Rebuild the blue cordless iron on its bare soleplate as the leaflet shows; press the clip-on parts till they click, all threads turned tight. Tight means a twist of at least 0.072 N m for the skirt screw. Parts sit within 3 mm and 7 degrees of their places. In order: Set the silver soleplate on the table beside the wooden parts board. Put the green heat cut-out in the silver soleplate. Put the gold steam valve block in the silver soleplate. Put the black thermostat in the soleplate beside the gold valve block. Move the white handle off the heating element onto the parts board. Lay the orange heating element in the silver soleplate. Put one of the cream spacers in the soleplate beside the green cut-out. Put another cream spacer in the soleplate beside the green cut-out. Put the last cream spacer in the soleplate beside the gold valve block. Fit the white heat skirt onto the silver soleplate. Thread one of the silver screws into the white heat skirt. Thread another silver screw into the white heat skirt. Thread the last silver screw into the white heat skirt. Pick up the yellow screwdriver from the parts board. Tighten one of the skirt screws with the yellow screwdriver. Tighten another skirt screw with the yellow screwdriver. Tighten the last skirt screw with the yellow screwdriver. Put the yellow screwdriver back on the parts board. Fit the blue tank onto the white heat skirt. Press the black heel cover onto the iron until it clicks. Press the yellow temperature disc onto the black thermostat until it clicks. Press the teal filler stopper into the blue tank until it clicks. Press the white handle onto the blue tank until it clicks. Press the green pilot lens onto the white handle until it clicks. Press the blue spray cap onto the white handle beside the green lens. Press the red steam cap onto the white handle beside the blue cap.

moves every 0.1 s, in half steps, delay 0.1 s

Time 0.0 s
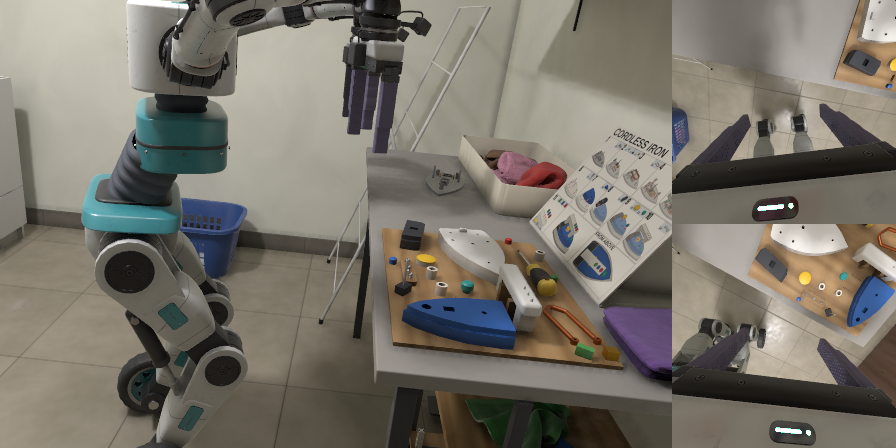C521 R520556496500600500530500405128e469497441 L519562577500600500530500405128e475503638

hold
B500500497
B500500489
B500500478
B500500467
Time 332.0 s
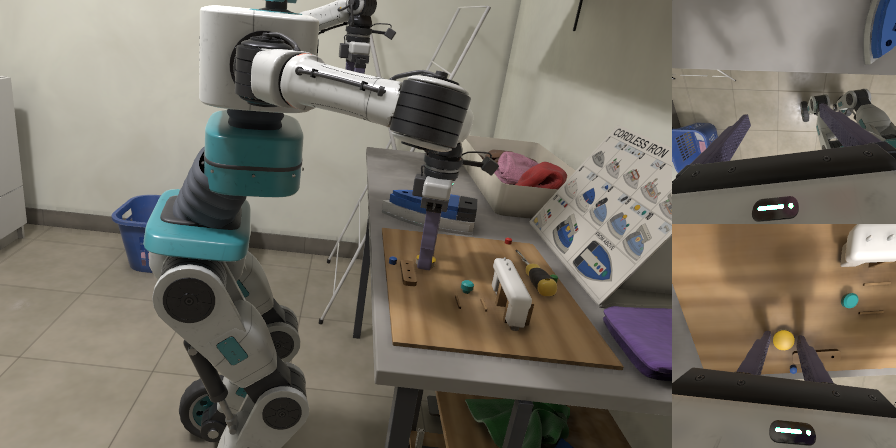C521 R556611495500600500476500403048e534529424 L516564632500600500514500401128e458523672

R500500500500500500462
hold
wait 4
R500468500
R500434503
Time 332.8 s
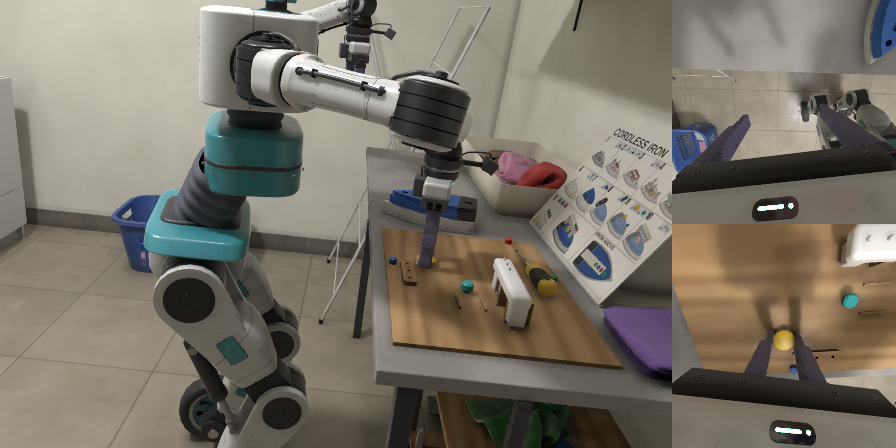C521 R556611495500600500476500403036e534529424 L516564632500600500514500401128e458523672

R503414513
R507410529e517456524
R516434559
R524464588
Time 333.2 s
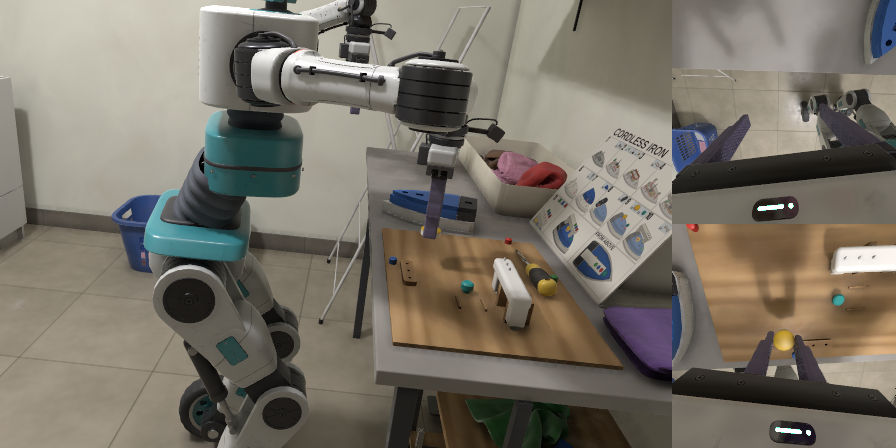C521 R556597497500600501476501403036e535522425 L516564632500600500514500401128e458523672

R528488602
R527498607
R527502607
R528502605e532498600
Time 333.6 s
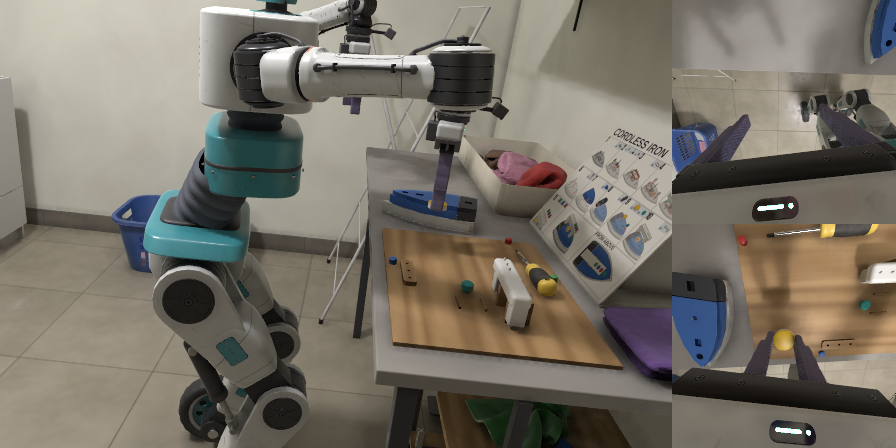C521 R562590519499600499476499403036e547519445 L516564632500600500514500401128e459523672

R530500606e524498601
R530500606e515498602
R528502605
R528504599
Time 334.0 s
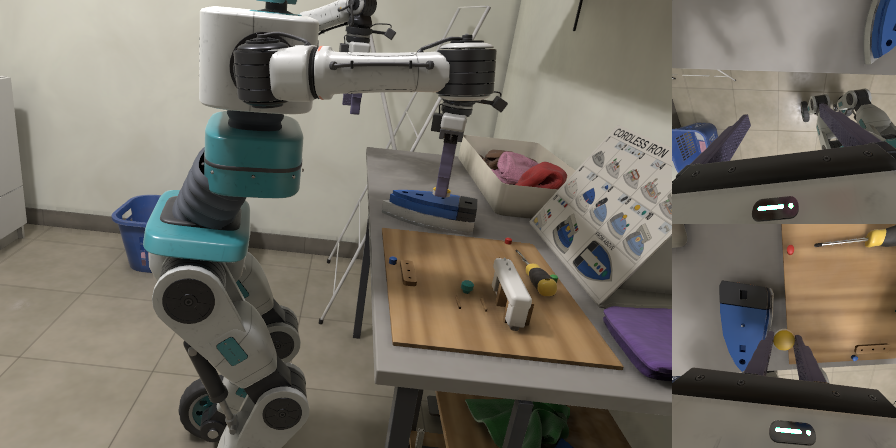C521 R568589542499600499476499403036e553518469 L516564632500600500514500401128e459523672

R523514577
R515522551
R510516526
hold
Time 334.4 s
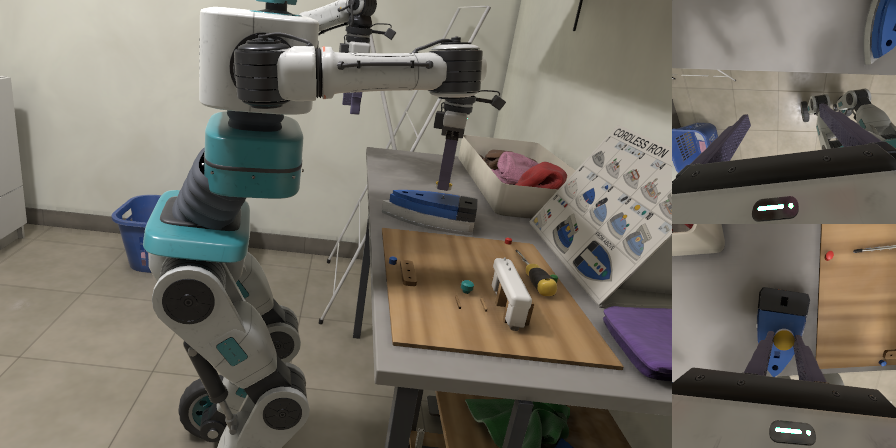C521 R572592559499600500476500403036e552521487 L516564632500600500514500401128e459523672

hold
hold
hold
R503512497
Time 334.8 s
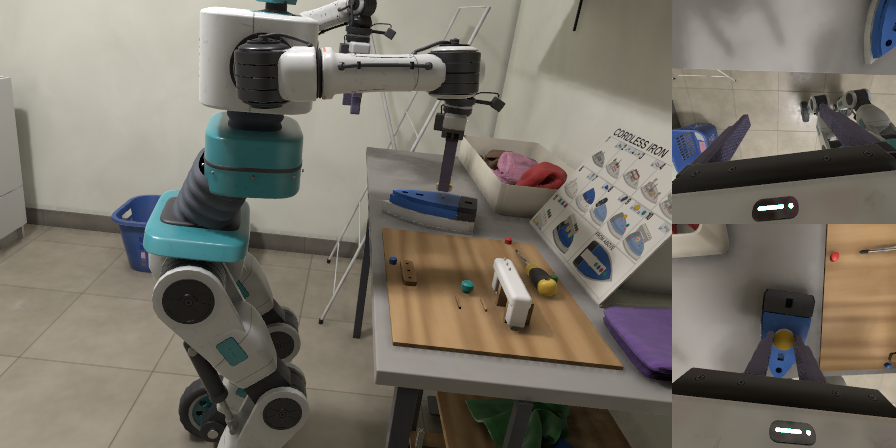C521 R573592560500600500476500403036e552521488 L516564632500600500514500401128e459523672

R503522497
R504520498
R503514500
R499514502
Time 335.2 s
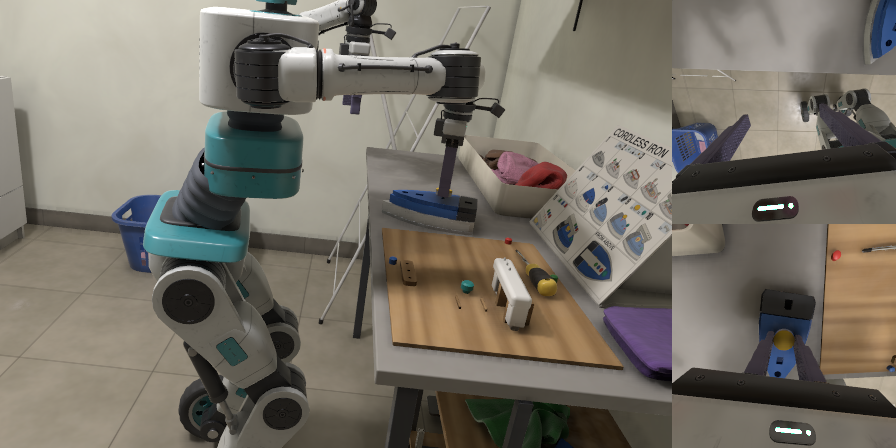C521 R573596560500600500476500403036e552523488 L516564632500600500514500401128e459523672

R499514502
R500508500
hold
hold
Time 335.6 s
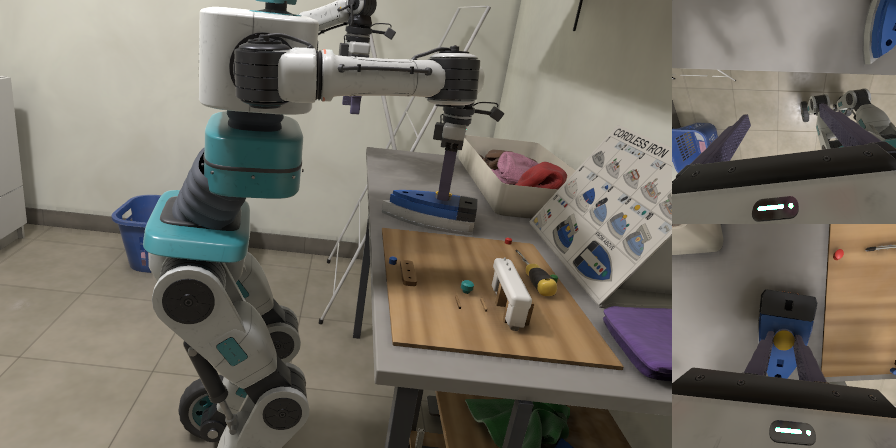C521 R573598560500600500476500403036e552524488 L516564632500600500514500401128e459523672

R500512500
R500520500
R500526500
R500532500
R500532500
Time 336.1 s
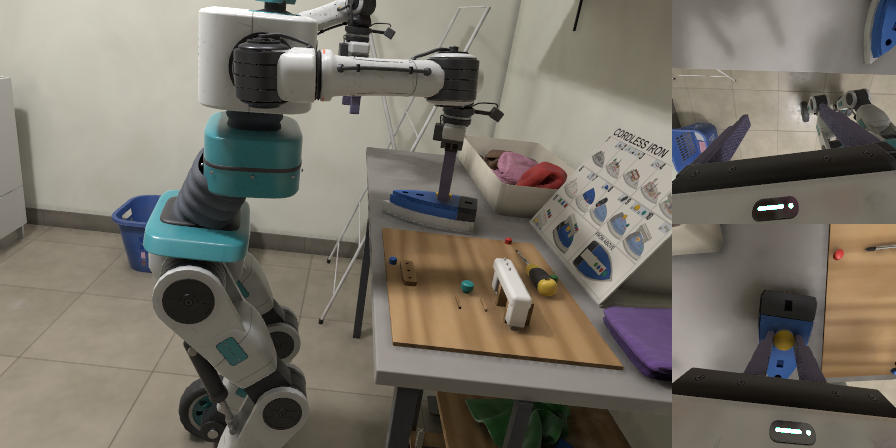C521 R573598560500600500476501403036e552524488 L516564632500600500514500401128e458523672

R500528500
R500518500
R500506500
R500500500
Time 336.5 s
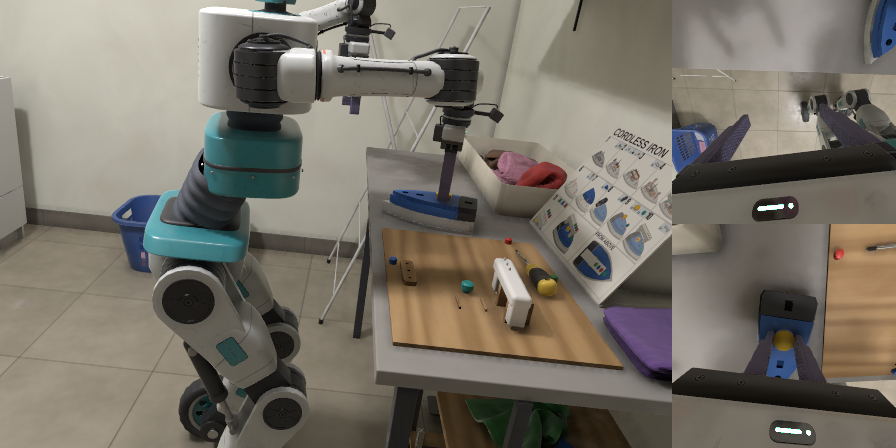C521 R573599560500600500476500403036e552524488 L516564632500600500514500401128e458523672

R500496500
R500494500
R500492500
hold
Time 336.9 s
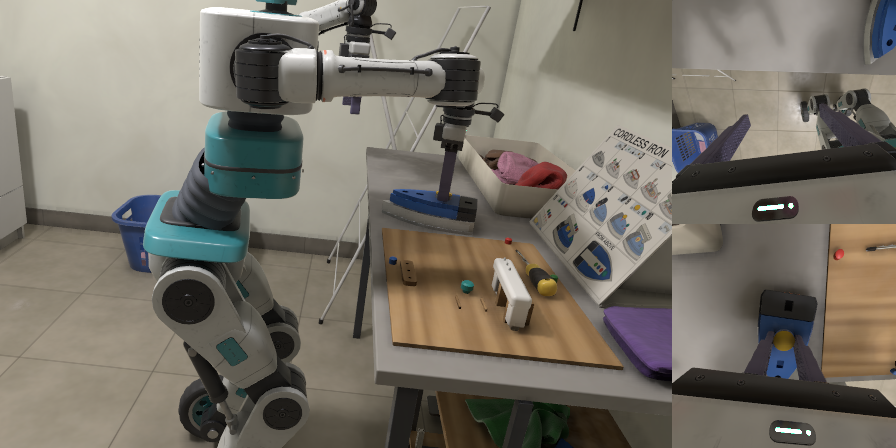C521 R573598560500600500476500403036e552524488 L516564632500600500514500401128e459523672

hold
hold
R500506500
R500510500
hold
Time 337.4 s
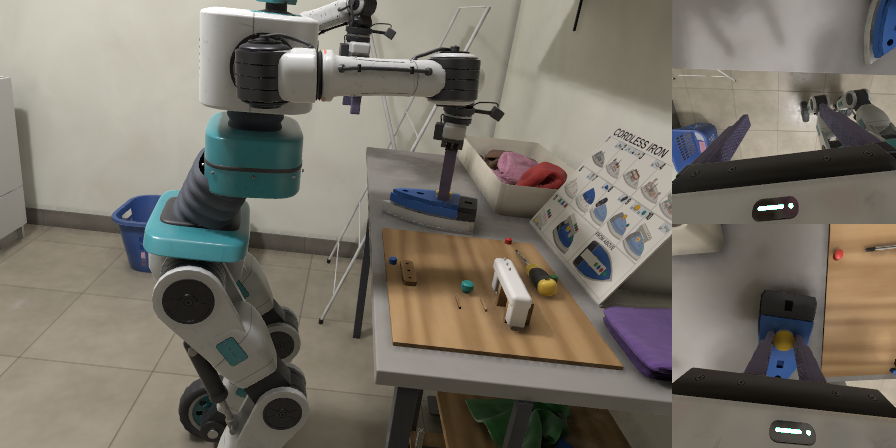C521 R574598560500600500476500403036e552524488 L516564632500600500514500401128e459523672

hold
R500504500500500500510
hold
hold
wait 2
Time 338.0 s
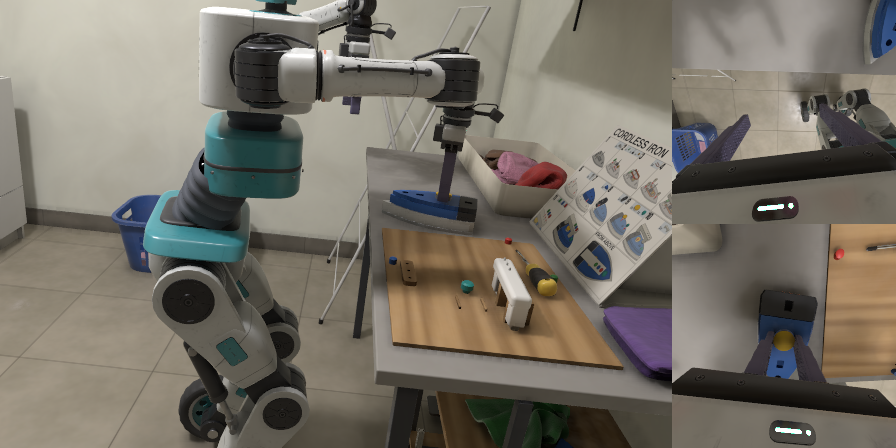C521 R574599560500600500476500403044e552524488 L516564632500600500514500401128e459523672

hold
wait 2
R498476493
R498452483
R499448453
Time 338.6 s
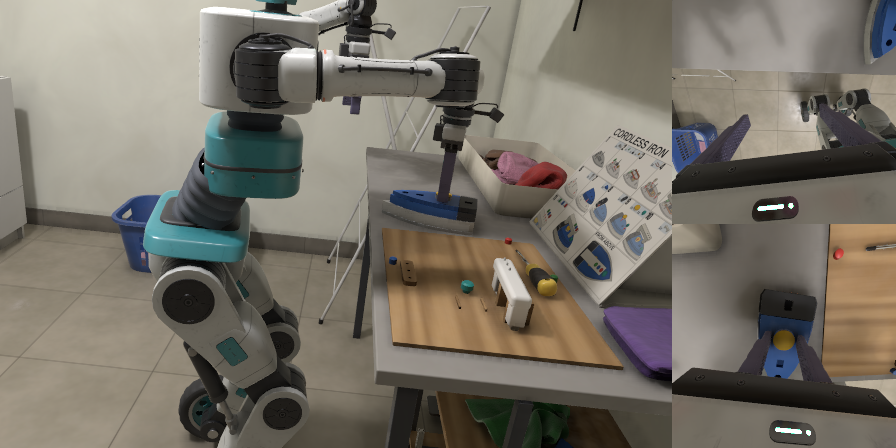C521 R573597559500600500476500403046e552523487 L516564632500600500514500401128e459523672

R497464423
R498482406
R497494402
R496500399
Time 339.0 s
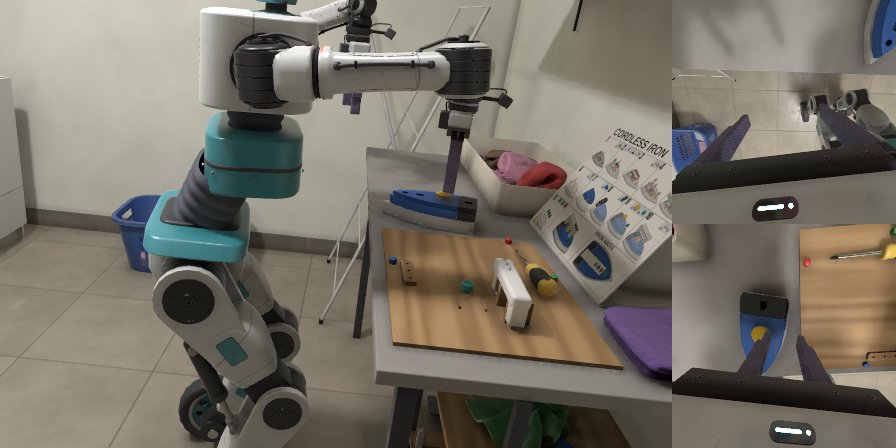C521 R573589544501600501476501403046e553519472 L516564632500600500514500401128e458523672

R496502399
R496502399e474496407
R496500399
R496500399
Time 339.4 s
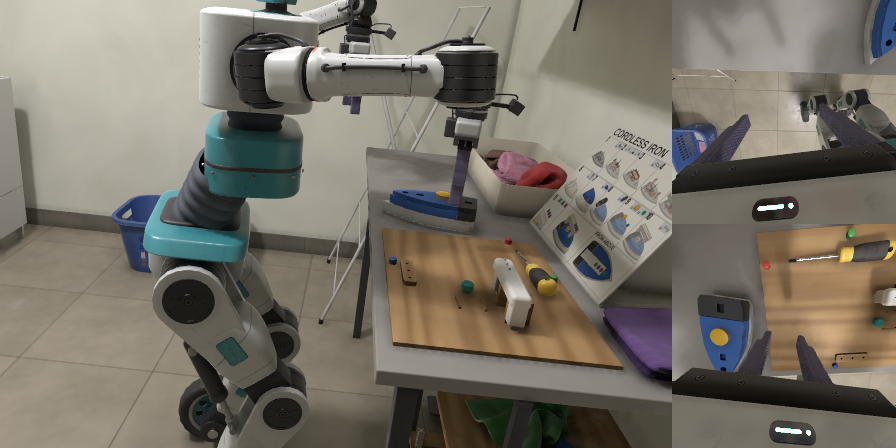C521 R572589522501600501476501403046e549519450 L516564632500600500514500401128e458523672

R498502398
R498500398
R495500398
R495500401
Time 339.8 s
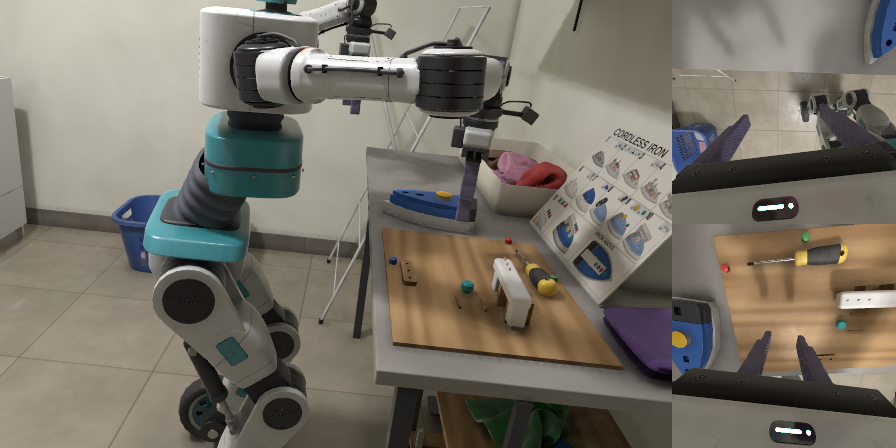C521 R571589500500600501476501403046e539520431 L516564632500600500514500401128e458523672

R495500401
R497500402e440502441
R497504408
R498516432
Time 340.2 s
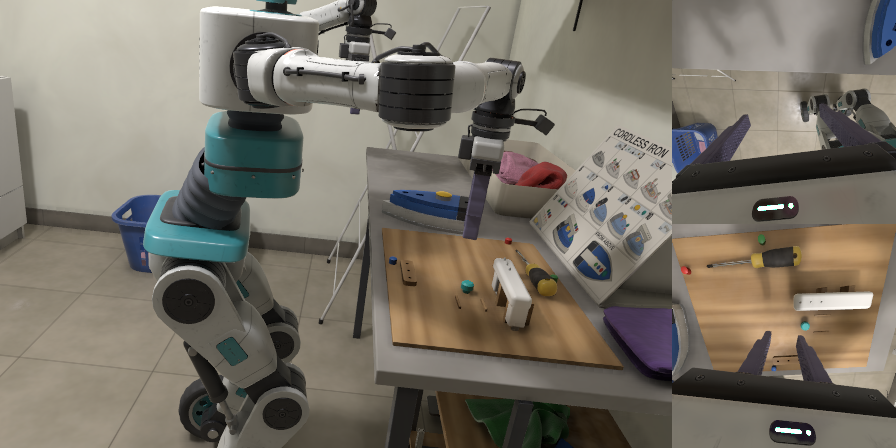C521 R570589478500600501476501403046e526521417 L516564632500600500514500401128e458523672

R498526458
R501520480
hold
R500500500
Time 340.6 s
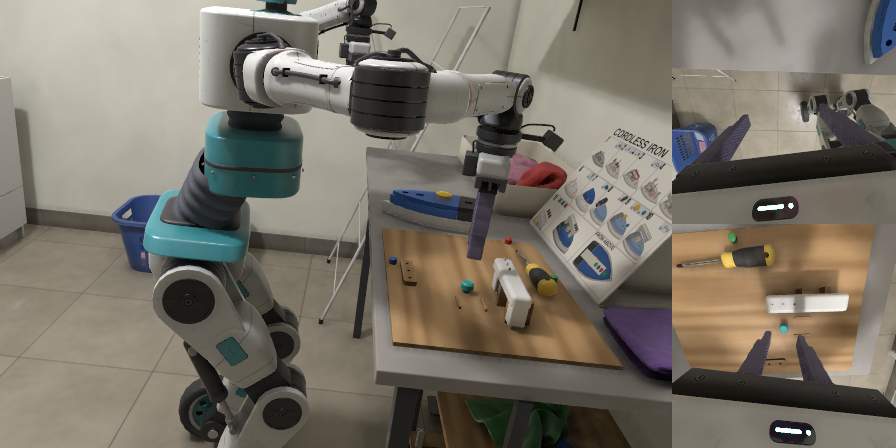C521 R570592468500600501476501403046e520523411 L516564632500600500514500401128e458523672

hold
R500504500500500500487
R502526501
R500552503
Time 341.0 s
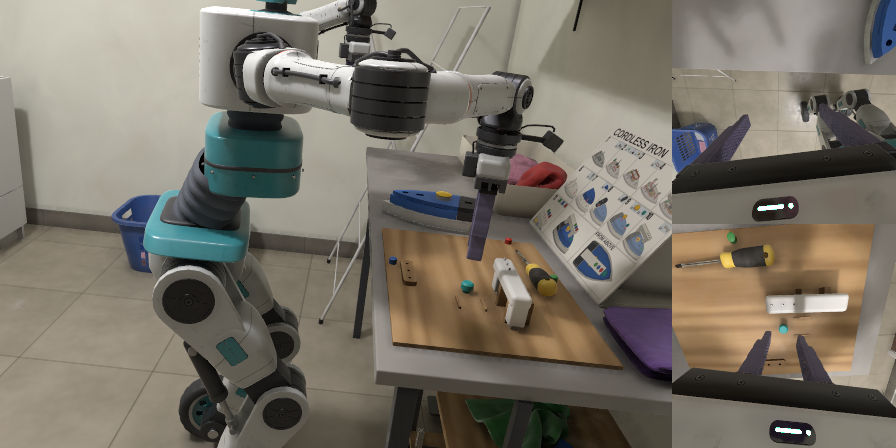C521 R570593468500600500476500403046e520524411 L516564632500600500514500401128e458523672

R499562502
R500558500
R500546500
R500530500
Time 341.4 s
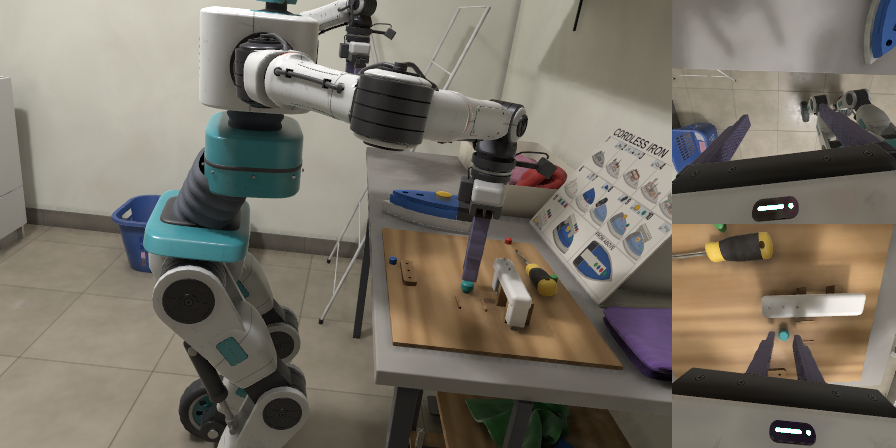C521 R570605468500600500476500403033e521527412 L516564632500600500514500401128e458523672

R500514500
R500504500
hold
hold
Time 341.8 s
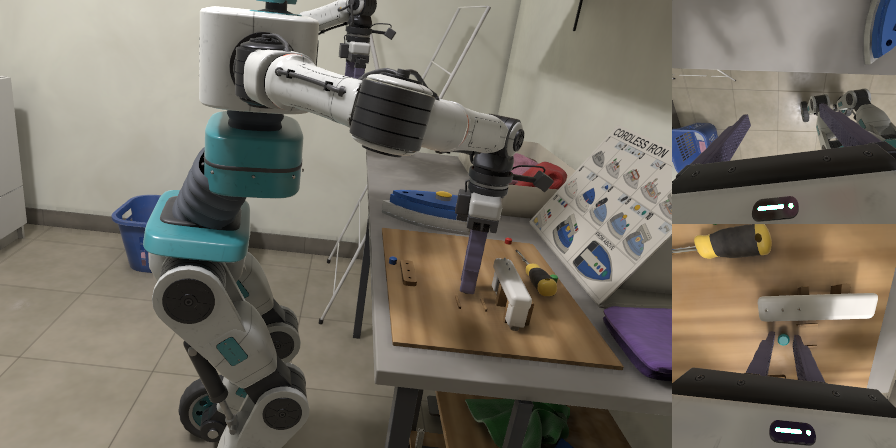C521 R570609468500600500476500403033e521528412 L516564632500600500514500401128e458523672

R500500500500500500466
hold
hold
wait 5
R500468500
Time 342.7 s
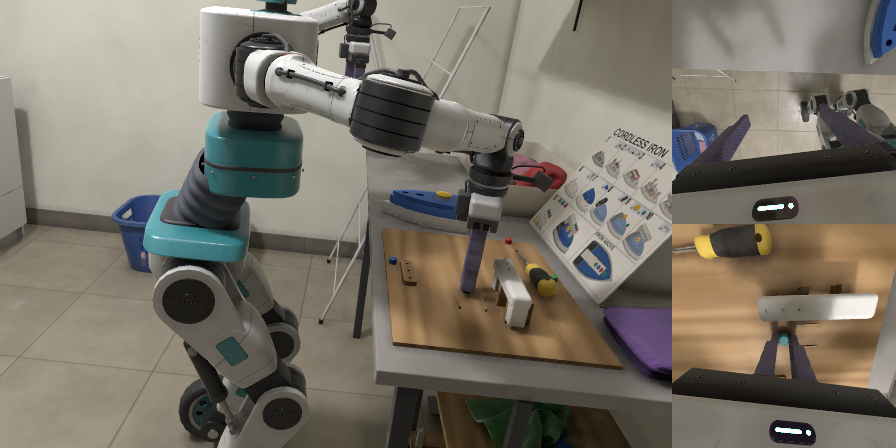C521 R570609468500600500476500403020e521528412 L516564632500600500514500401128e458523672

R499436502
R497412510e503468505
R496408525
R490430557
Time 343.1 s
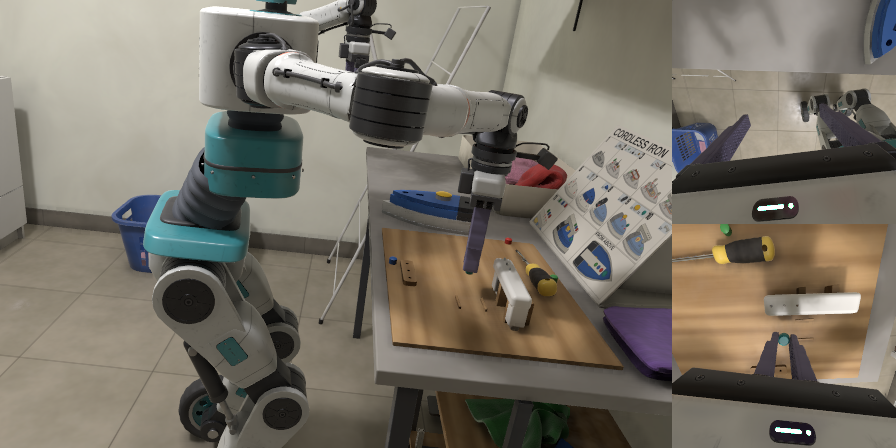C521 R570597469500600501476501403020e520525412 L516564632500600500514500401128e458523672

R484462587499500502500
R481484603
R482496609
R482502609e559484570
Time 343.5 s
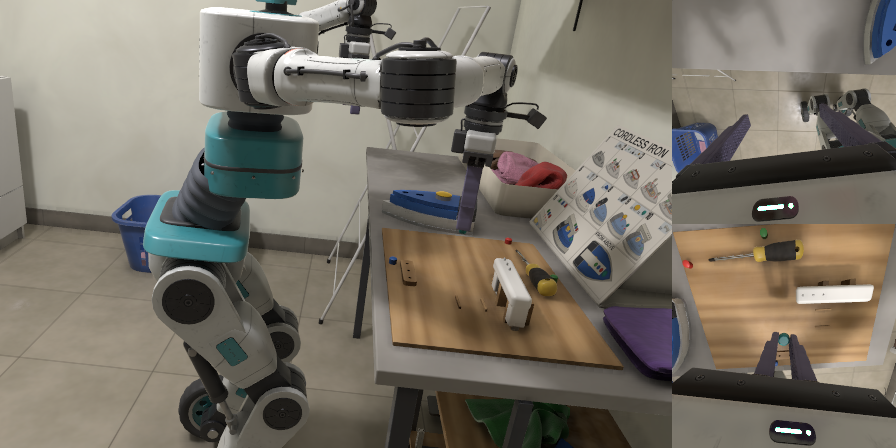C521 R567587482500600499476500403020e530520420 L516564632500600500514500401128e459523672

R480502607
R480500607
R480500607
R480500607
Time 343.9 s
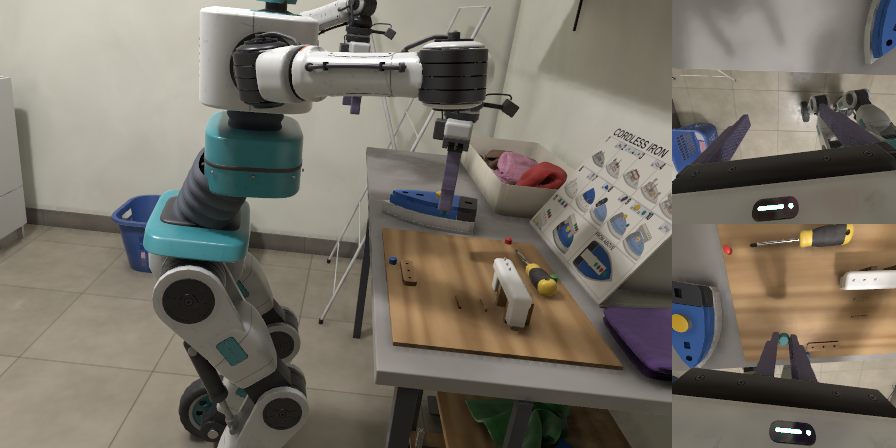C521 R563587506500600499476499403020e543517437 L516564632500600500514500401128e459523672

R480500607
R482500609
R482500609e519490598
R482500606
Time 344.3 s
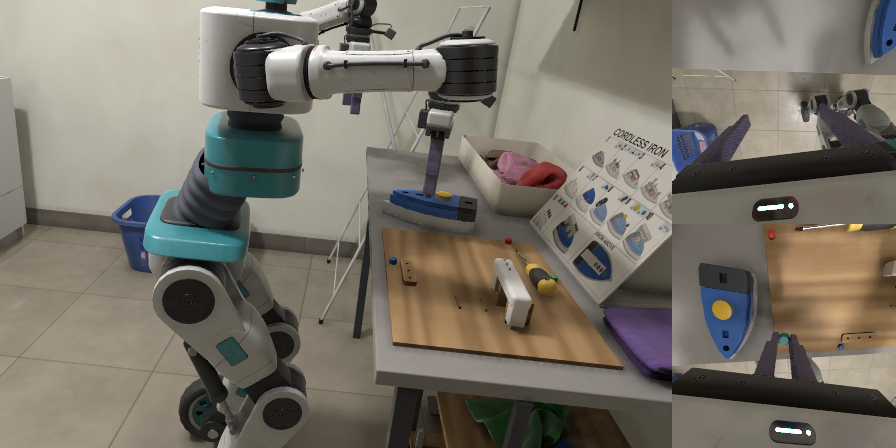C521 R558587533499600499476499403020e551517459 L516564632500600500514500401128e459523672

R482502599
R485514576
R492526548
R498520522
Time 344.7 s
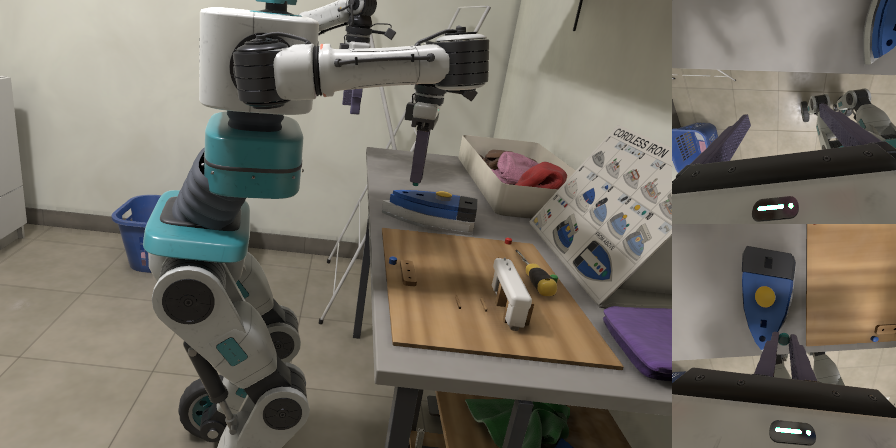C521 R554588554500600499476499403020e552516479 L516564632500600500514500401128e459523672

R501506506
hold
hold
R492500522
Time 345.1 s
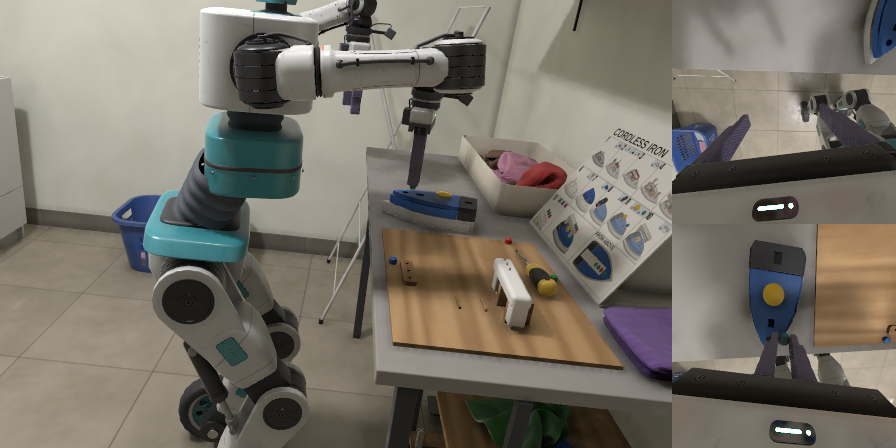C521 R554591557500600500476500403020e552518482 L516564632500600500514500401128e459523672

R486504543
R486516540
R493526525
R498526512
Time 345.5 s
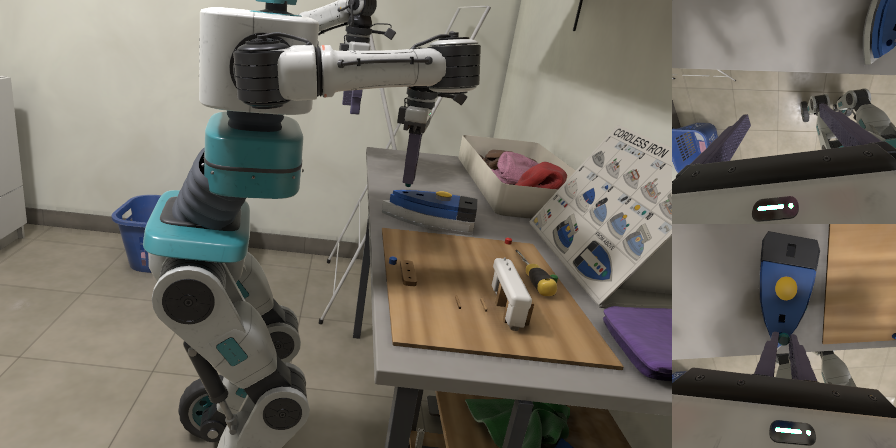C521 R552592563500600499476499403020e552519489 L516564632500600500514500401128e459523672

R499520504
R500516500
R498516499
R500510500
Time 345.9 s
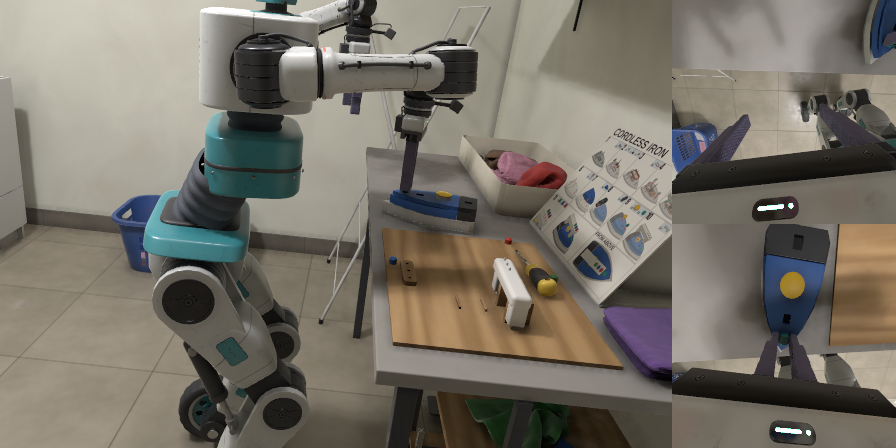C521 R552596565500600500476500403020e552521490 L516564632500600500514500401128e459523672

hold
hold
R500512500
R500520500
R500526500
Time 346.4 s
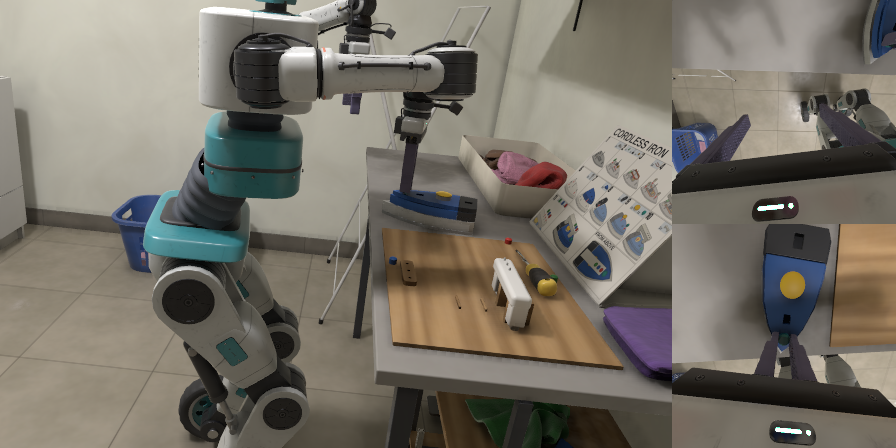C521 R552597565500600500476500403020e552522490 L516564632500600500514500401128e459523672

R498532499
R498530499
hold
R498514499
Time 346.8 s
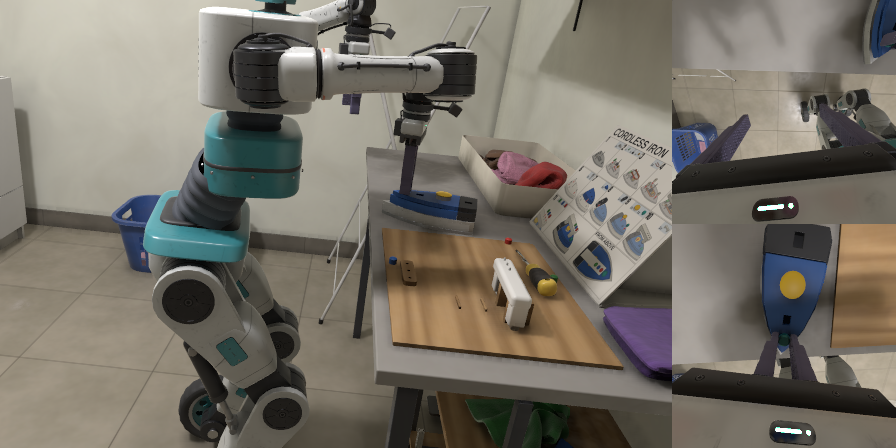C521 R552599565500600500476500403020e552522490 L516564632500600500514500401128e458523672

R498504499
R498498499
R500492500
R500490500
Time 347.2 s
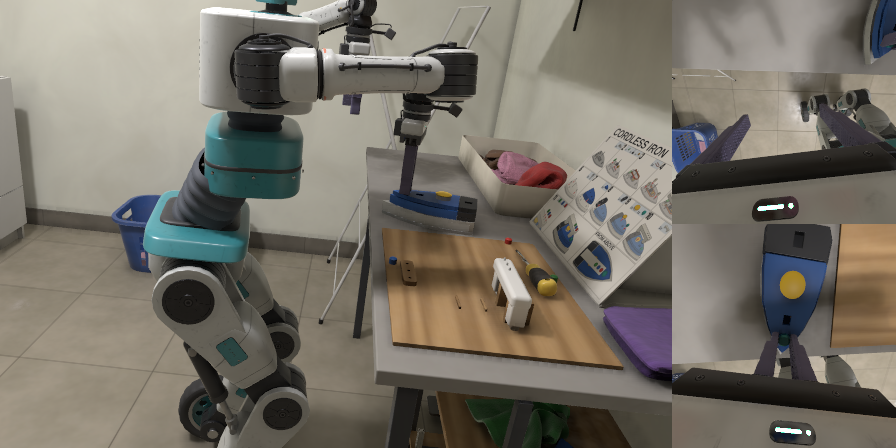C521 R551598565500600500476500403020e552522490 L516564632500600500514500401128e459523672

hold
R500496500
hold
hold
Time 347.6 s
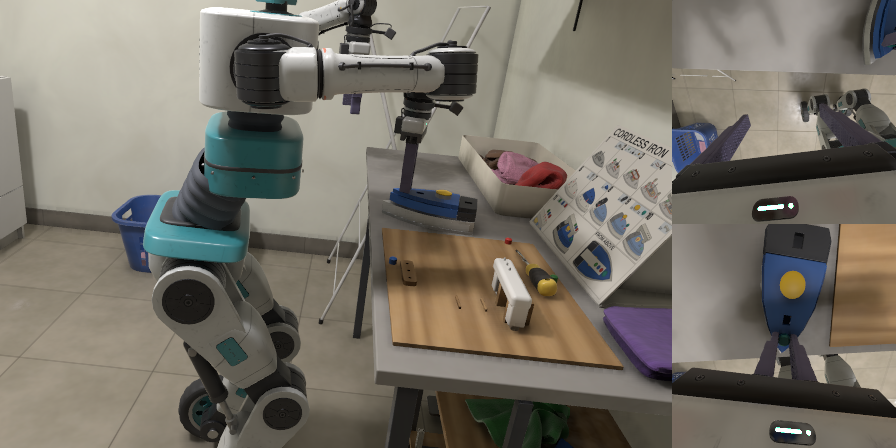C521 R551597565500600500476500403020e552522490 L516564632500600500514500401128e459523672

hold
R500504500
R500510500
R500508500
hold
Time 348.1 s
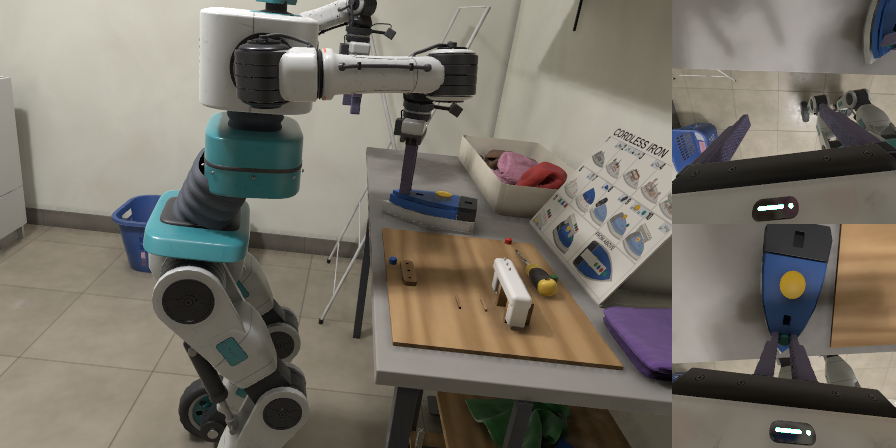C521 R551598565500600500476500403020e552522490 L516564632500600500514500401128e459523672

hold
R500500500500500500511
hold
hold
hold
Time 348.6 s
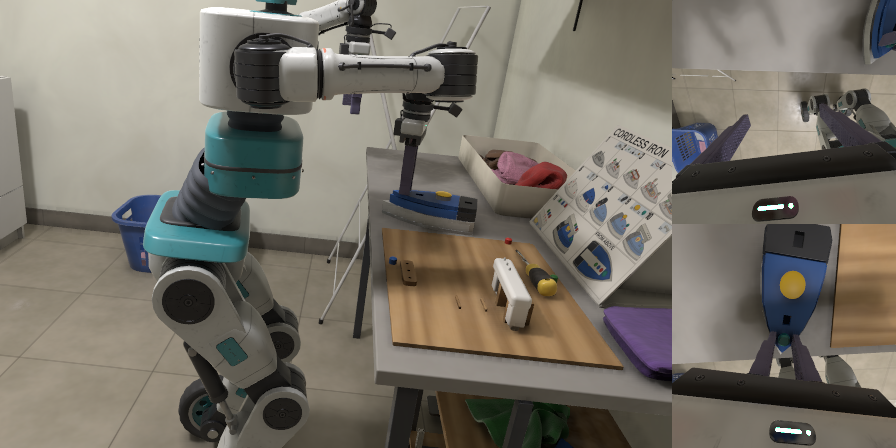C521 R551599565500600500476500403031e552522490 L516564632500600500514500401128e459523672

hold
hold
R502472491500502500500
R506446477500508500500
R515450446502520501500
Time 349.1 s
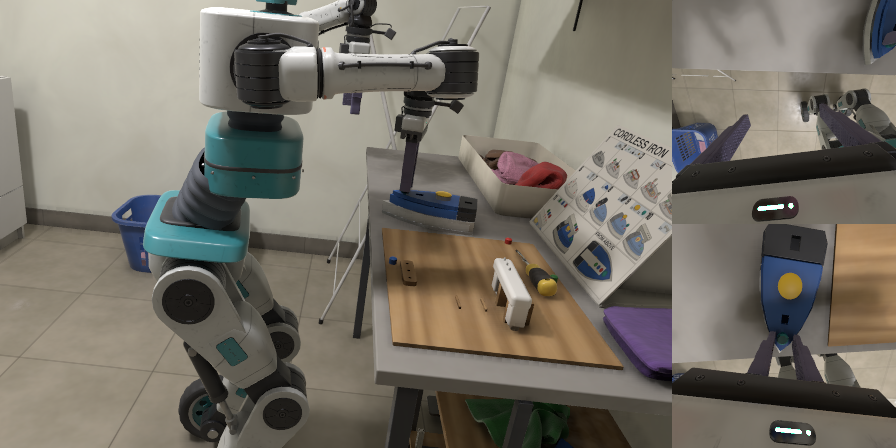C521 R552594564500600500475500403031e552521489 L516564632500600500514500401128e459523672

R525470415500532500500
R530488399500536500500
R532496397499536502500
R532500397499538502500e488496403
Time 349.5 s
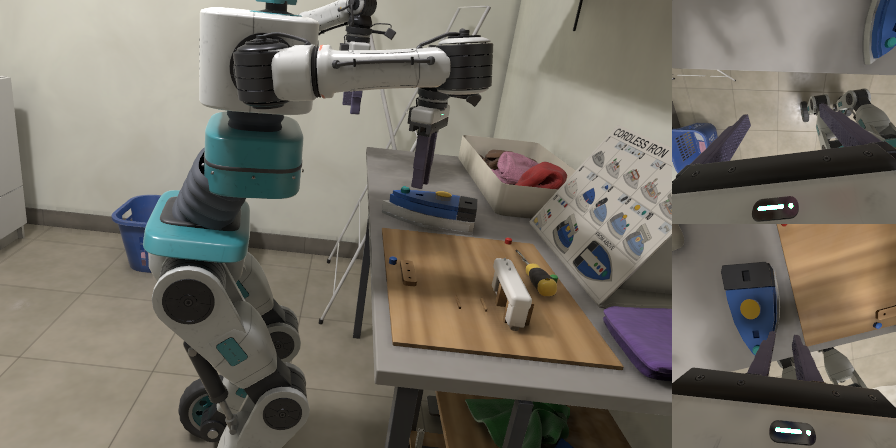C521 R557589548501600501456501410031e552517472 L516564632500600500514500401128e458523672

R530500396499538502500e481494405
R531502394499538502500e474498405
R531500394499538502500
R530500396497538500500
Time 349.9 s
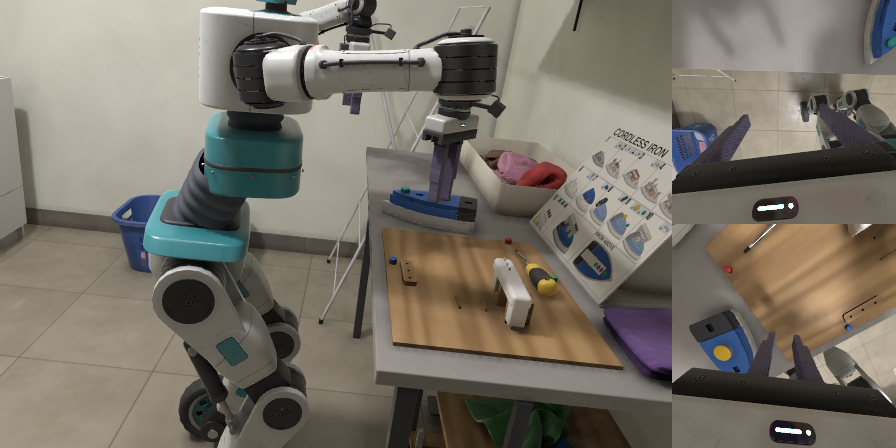C521 R563589525500600501432501427031e548516450 L516564632500600500514500401128e458523672

R530500396497538500500
R532500397497538500500
R533500395500538500500
R531500394500536500500e452504436
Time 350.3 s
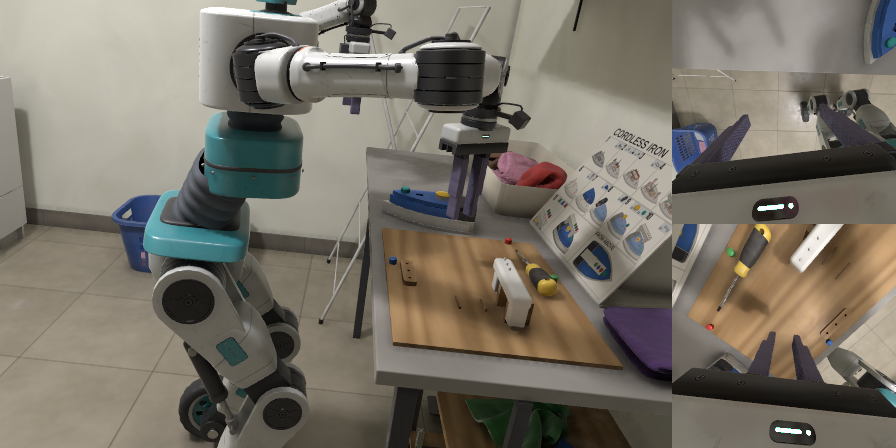C521 R570589502500600500414500450031e540518433 L516564632500600500514500401128e458523672

R530500396499536502500e454504445
R532500397497538500500e458502456
R532502397497538500500
R530500399498538499500
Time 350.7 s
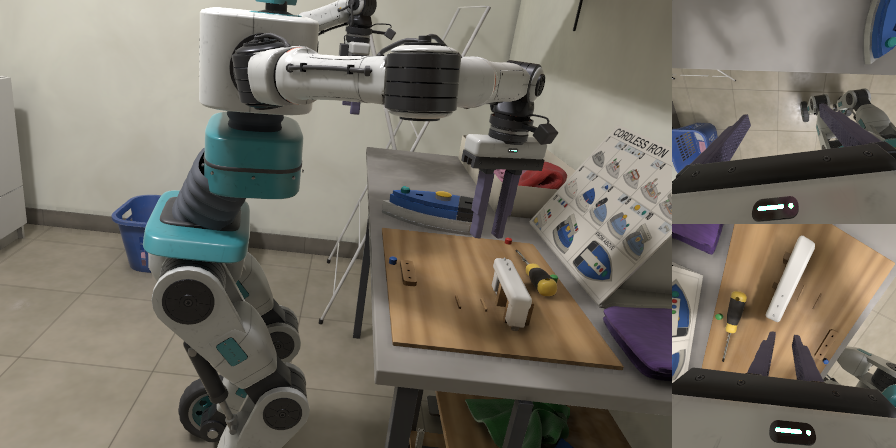C521 R578589476500600501402500480031e529519420 L516564632500600500514500401128e458524672

R528502402498536499500
R523508421498528499500
R515514446497518500500
R509510473497510500500
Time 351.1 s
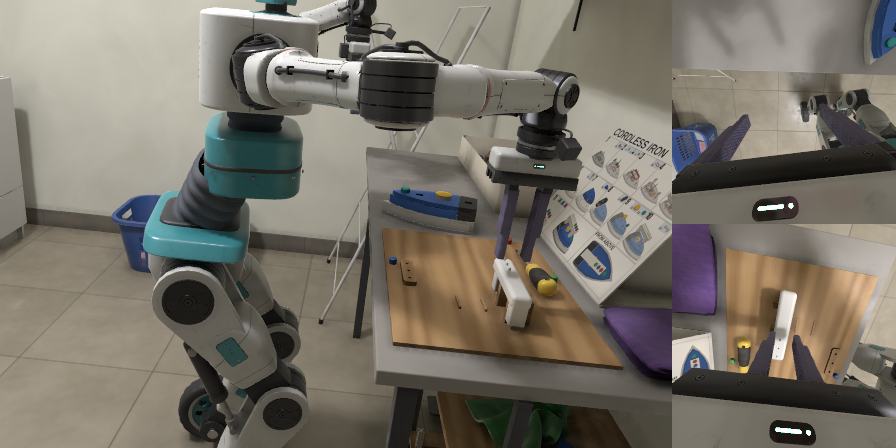C521 R583590457500600501400500504031e522521413 L516564632500600500514500401128e459524672

R503504493
hold
hold
R500518500500500500513
R500536500
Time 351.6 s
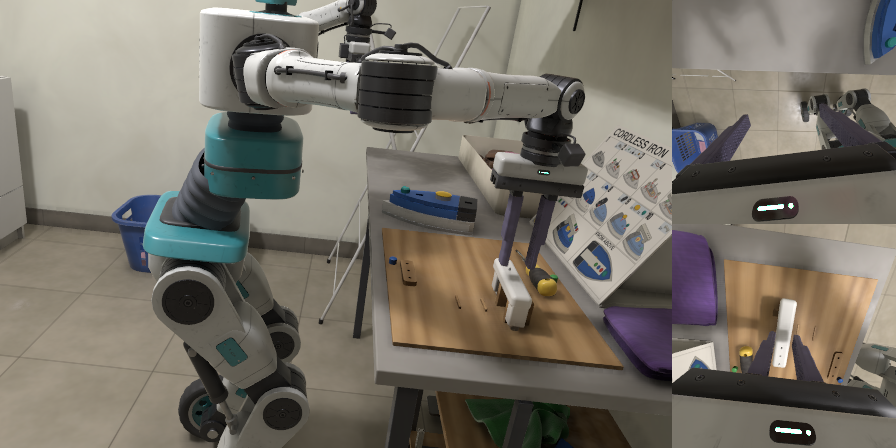C521 R584591454500600500400500507031e522522413 L516564632500600500514500401128e459524672

R500540500
R502532501
R500528500
R503524500
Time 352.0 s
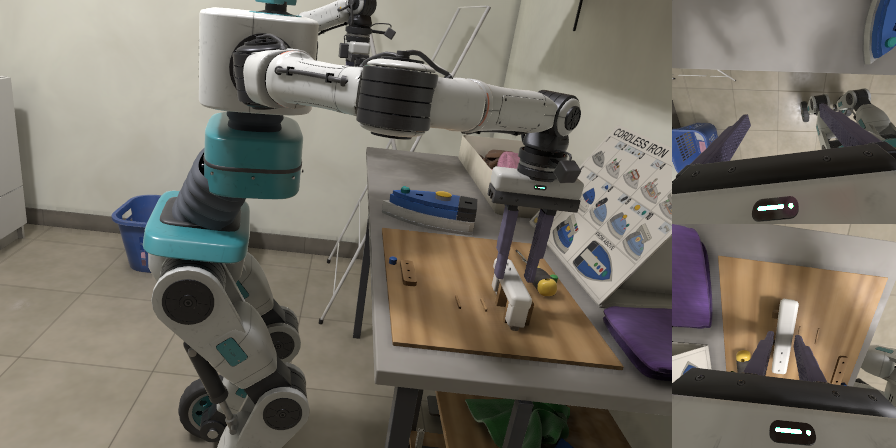C521 R584598454500600500400500507044e522524413 L516564632500600500514500401128e459524672

R500510500
hold
hold
R500500500
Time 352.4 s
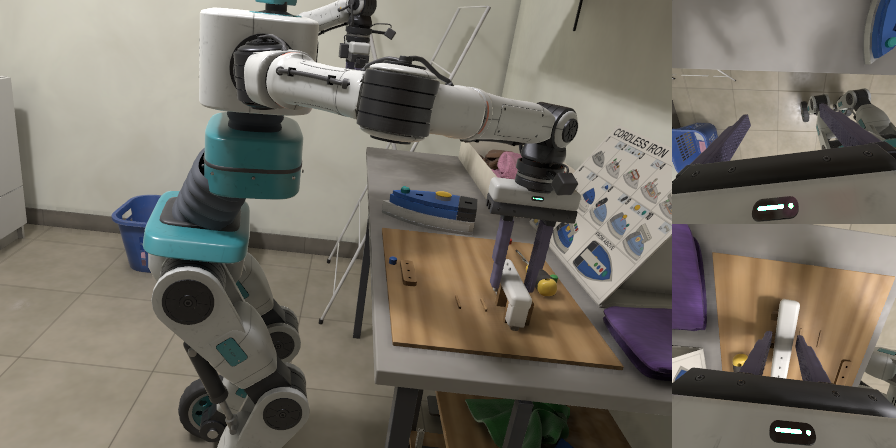C521 R584601454500600500400500507044e522525413 L516564632500600500514500401128e459524672

R500500500501498498460
R500500500500498500460
R500500500500500500460
hold
hold
